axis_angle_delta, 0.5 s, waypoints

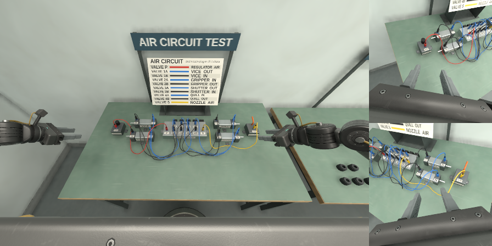R 480 -387 236, 53 36 -77, 56 -83 0, 50. L 487 531 237, 53 -36 -77, -57 -82 0, 50. Base. Head 0 52. Camera 124 -1 775, 62 0 -78, 0 -100 0

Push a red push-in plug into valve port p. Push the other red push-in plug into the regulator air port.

right position: -0.1 -0.7 0.0; rotation: -0.10 0.02 -0.99 0.4
left position: -0.1 0.1 0.0; rotation: -0.64 0.77 -0.05 0.1
